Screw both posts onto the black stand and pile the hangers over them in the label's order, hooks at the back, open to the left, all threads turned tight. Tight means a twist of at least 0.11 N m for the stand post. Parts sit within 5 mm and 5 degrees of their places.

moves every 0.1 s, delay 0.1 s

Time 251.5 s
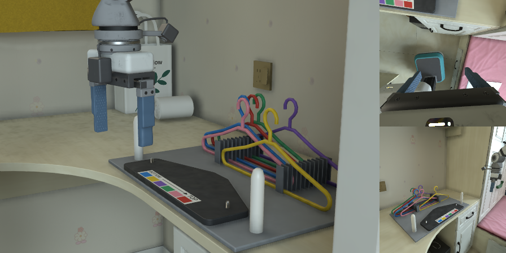C513 R476549436501600500566499425110e397440434

hold
B502500496
B508500486
B516500470
B523499452
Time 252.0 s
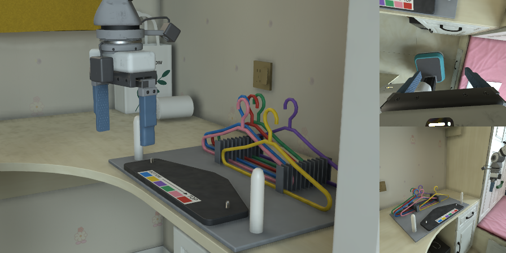C513 R478548436501600500565499424110e398440435

R501500499 B530499435
B536498420
B540497408
B542496397
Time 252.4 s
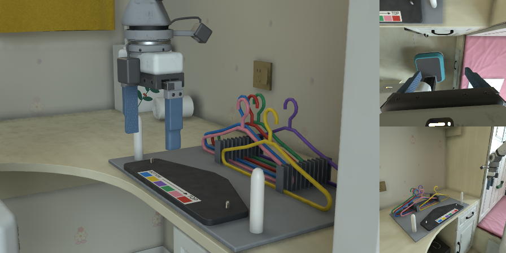C513 R490548430501600500555499416110e409440439

R498500500 B544494391
B544492393
B539495402
B534494413
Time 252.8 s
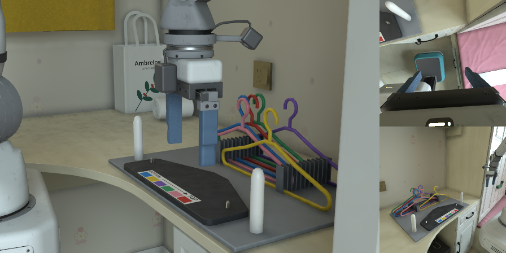C513 R502549414500600500533500406110e426440442

B531489435
R504502497 B522492453
B513491473
R499499501 B507487498
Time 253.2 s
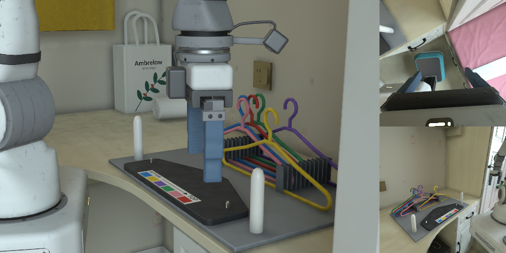C513 R506548401500600499514499401110e438440442

R501501499
hold
hold
hold
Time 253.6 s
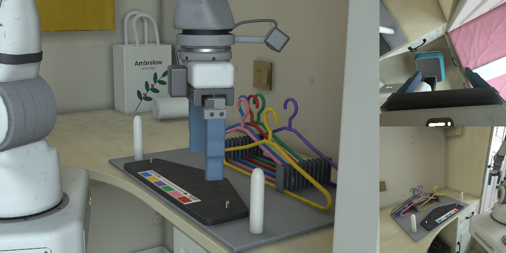C513 R506548401500600499514499401110e439440443

hold
hold
R500500500
hold
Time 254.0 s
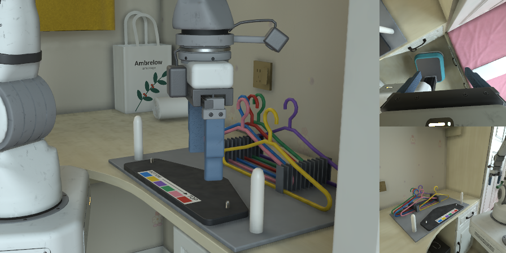C513 R506548401500600499514499401110e439440443

hold
hold
R500495508509502501500 B500500500
R501490517519504502500
R500487520524505502500
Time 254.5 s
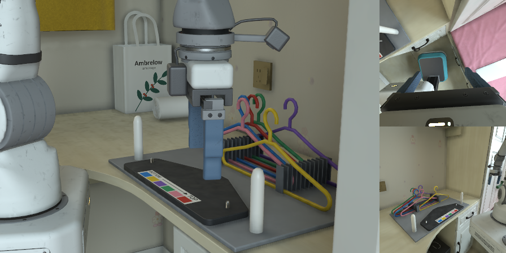C513 R506547404499600508513508401110e439440442

R503486520524505502500
R503486520524505502500
R500485520524505502500
R501486520523505502500
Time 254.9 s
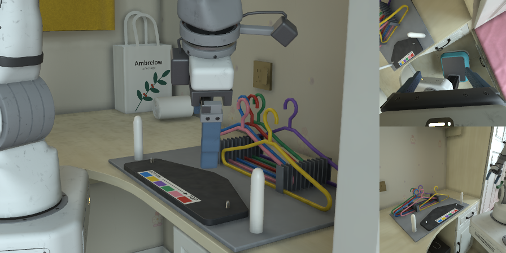C513 R507541412498591542505542409110e444441438

R502485519523505502500
R502484519524505502500
R501484518524505502500
R502484518523505502500
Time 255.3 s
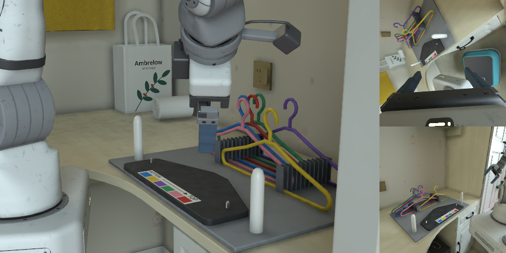C513 R508535420499572570497570428110e449443432

R502485516521505502500
R501491510513503501500
R500497504505501501500
hold
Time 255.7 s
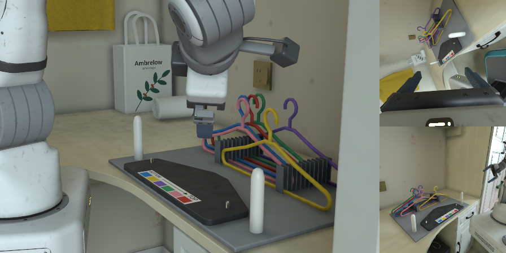C513 R508530426502553585492585447110e452445428

R500500500500500500500
R501501501499500499460
R505508509493499499460
R511516519486498498460
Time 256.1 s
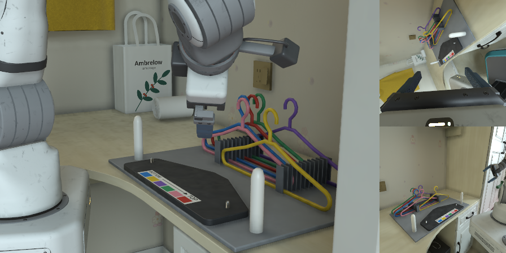C513 R508531426502554584492584446107e452445428

R518524530479497497460
R521529537475496497460
R523531540474496497466
R524532540474496497500
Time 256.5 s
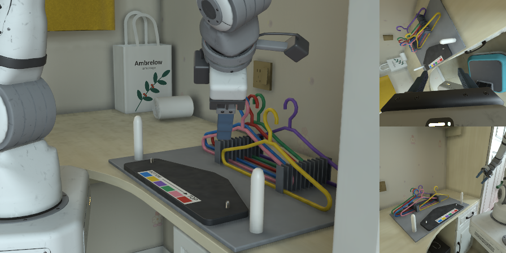C513 R516541440501577564498564423071e449442437

R525532539473495498500
R525531539473495499500
R524529538473495499500
R523527535474495499500
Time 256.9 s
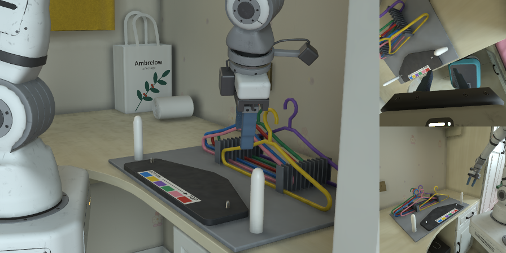C513 R526555456499595530506530405050e452442445

R519522529478495499500
R514516520483496499500
R507507510490498499500
hold
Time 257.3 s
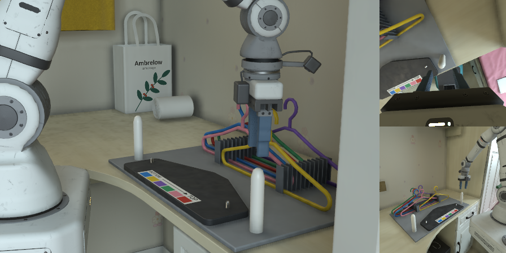C513 R533563467500600501512501401050e462445454

R500500500
hold
R500502500
R499513500
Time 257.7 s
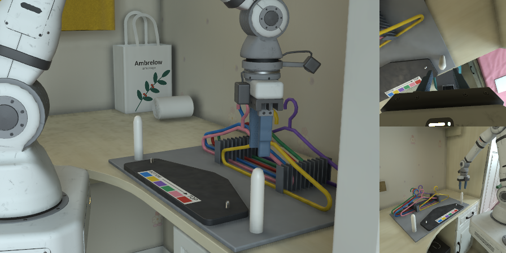C513 R533563468500600500512500401050e463445455

R499527501
R500535502
R500536501
R499533500
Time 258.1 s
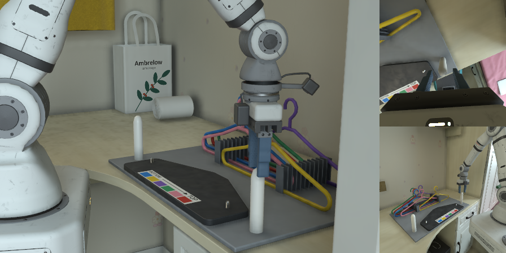C513 R533574468500600500512500401050e469448456

R500528500
R500517500
hold
hold
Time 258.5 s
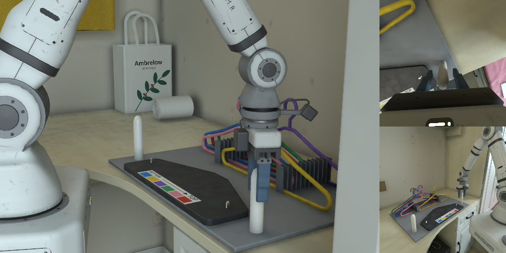C513 R533584468500600500512500401050e477452458

R499499500500500500460
R500499500500500500460
R500499500500500500460
R500500500500500500460
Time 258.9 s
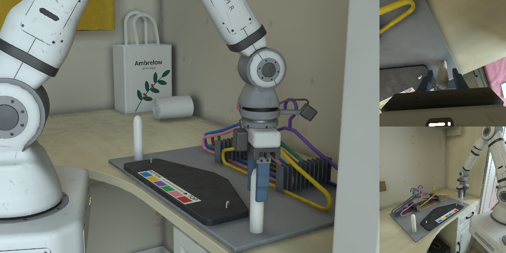C513 R533584468500600500512500401044e477452458

R500500500500500500461
hold
hold
hold
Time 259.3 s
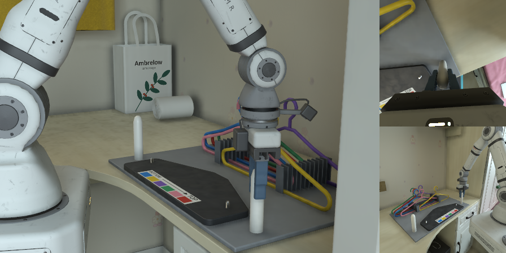C513 R533584468500600500512500401024e477452458

R500498500
R500491500
R500483500
R500478500
R500479500
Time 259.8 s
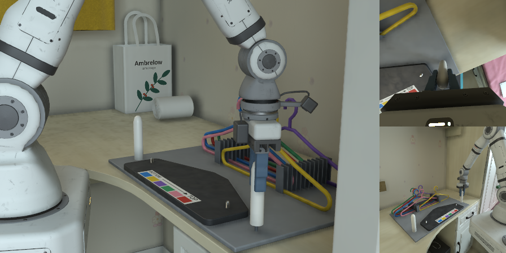C513 R533579468500600500512500401024e474451457

R500487500
R500495500
hold
hold
R491500514
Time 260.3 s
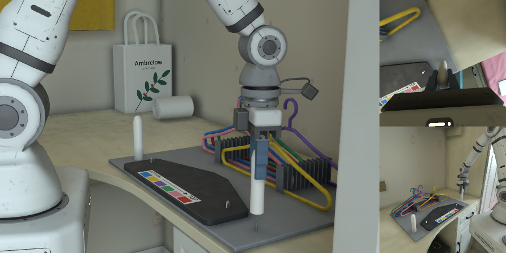C513 R533575468500600500512500401024e470449456

R483500528
R479500535
R482500531
R489500519
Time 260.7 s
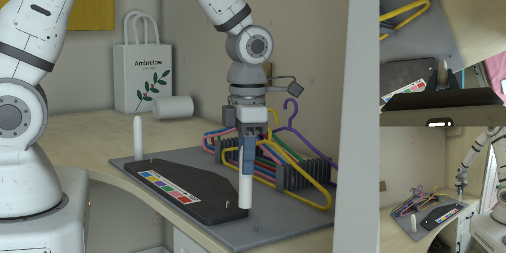C513 R528575478500600500512500401024e467448460

hold
hold
hold
R497500505
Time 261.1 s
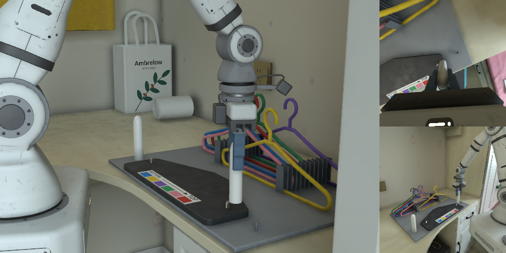C513 R525575482500600500512500401024e466447461

R493500511
R491500514
R492500513
R495501508
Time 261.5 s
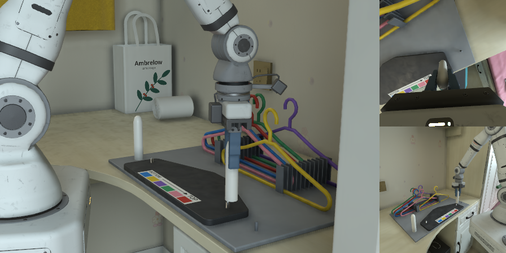C513 R522575486500600500512500401024e465447463

R498503503
R500504500
R500504499
R500504500
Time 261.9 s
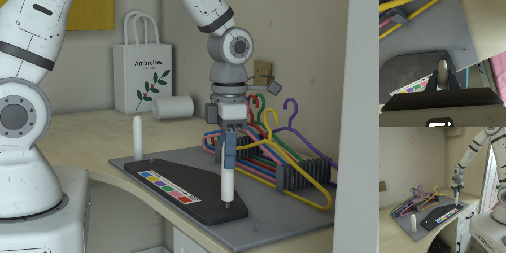C513 R521576488500600500512500401024e465447464

R500505500
hold
hold
hold
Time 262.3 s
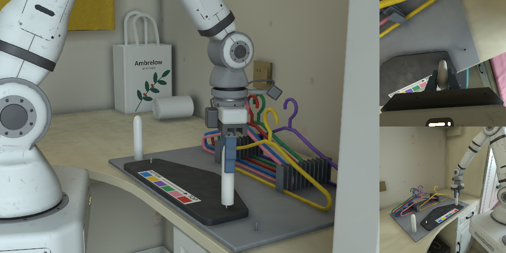C513 R521578488500600500512500401024e466448464

R500503500
R500507500500504500500
R500506500499524500500
R499502500499546500500
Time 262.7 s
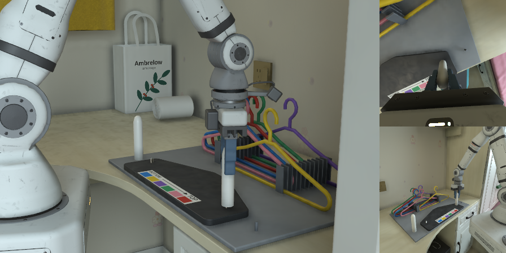C513 R521580488500600500510500401024e467449465

R499502501499558500500
R499502501499560500500
R500502501499561500500
R500502501499561501500
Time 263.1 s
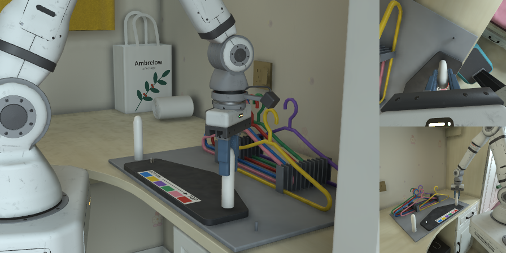C513 R521580488500600501440501420024e468449465

R500502501499561501500
R500502501499561501500
R500502501499561501500
R500502501499561501500
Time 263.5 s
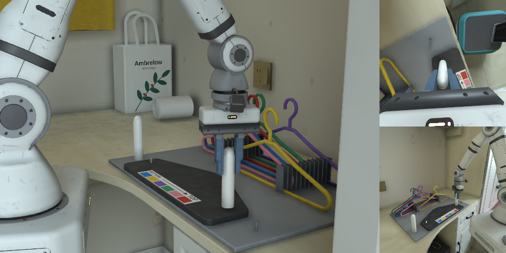C513 R521580488501600501400501495024e468449465

R500502501499561501500
R501502501499557501500
R501502501499537501500
hold
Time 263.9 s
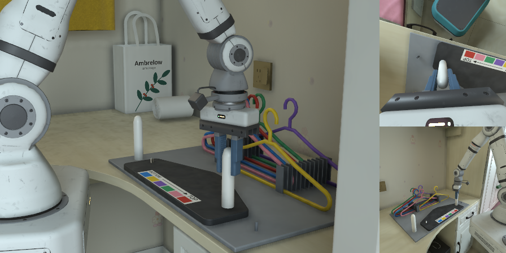C513 R521580488501600500431501572024e468449465

hold
hold
R501502501500500501510
R501502501500500501507
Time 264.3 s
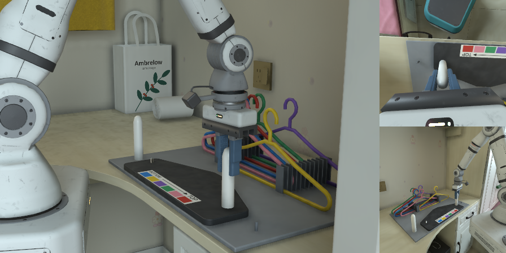C513 R521580488501600500440500580024e468449465

hold
hold
R499499499500487500500
R498499499500463500500
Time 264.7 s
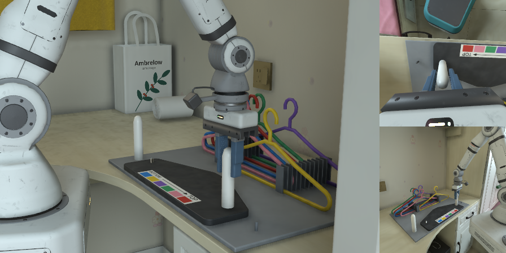C513 R522580488500600500439500579031e468449465

R498498498500446500500
R499499499500440500500
R500500500500439500500
R500500500500438501500
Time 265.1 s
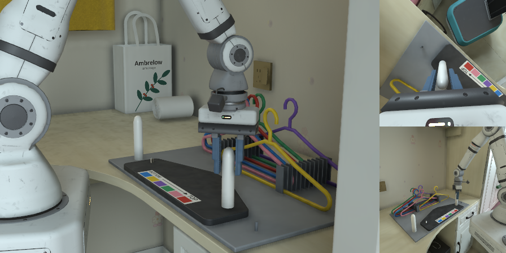C513 R521580488500600500401500515031e468449465

R500500500500438501500
R500500500501438500500
R500500500501438500500
R500499500500439500500
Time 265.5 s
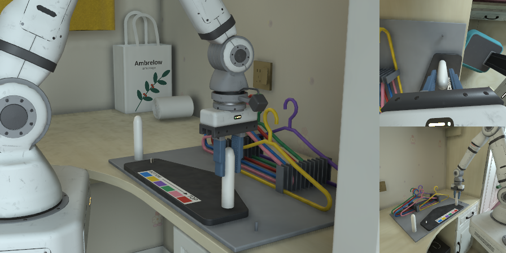C513 R521580488500600500427500431031e468449465

R500500500500439500500
R500500500500439500500
R500500500500438500500
R500500500500438501500
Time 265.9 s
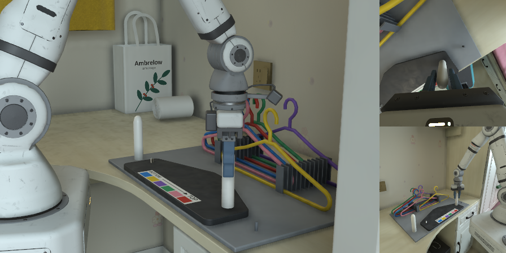C513 R521580488500600500507500400031e468449465

R500500500500439501500
R500500500501439500500
R499499500501438500500
R499499500500438500500
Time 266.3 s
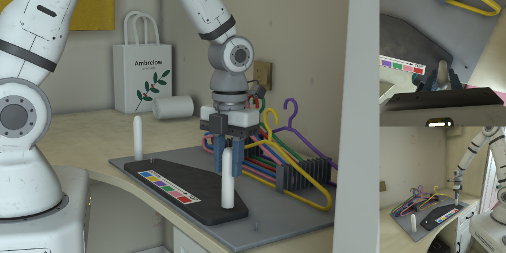C513 R521580488500600500582500443031e468449465

R500500500500439500500
R500500500500439500500
R500500499501438500500
R500500500501438500500
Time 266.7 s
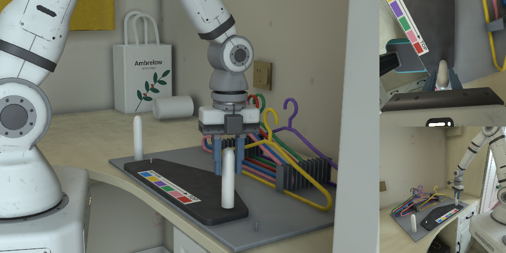C513 R521580488500600500596500529031e468449465

R500500500500439500500
R500500500500439500500
R500500500500438500500
R500500500501438500500
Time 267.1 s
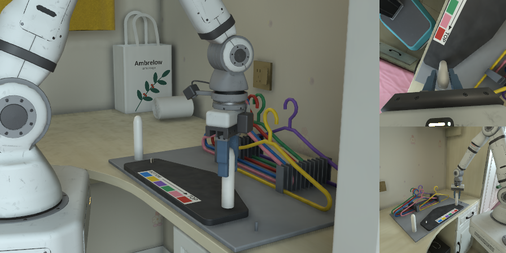C513 R521580488500600500538500593031e468449465

R500500500501452500485
R500500500500476500500
hold
hold
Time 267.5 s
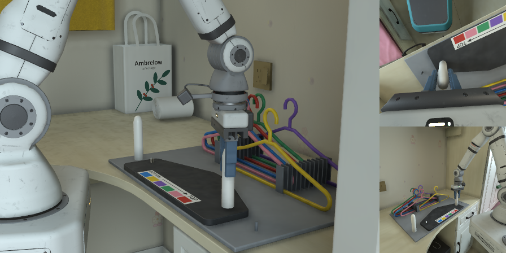C513 R521580488500600500483500599025e468449465

hold
hold
R500500499500513500500
R500500499500537500500
R500501499500555500500
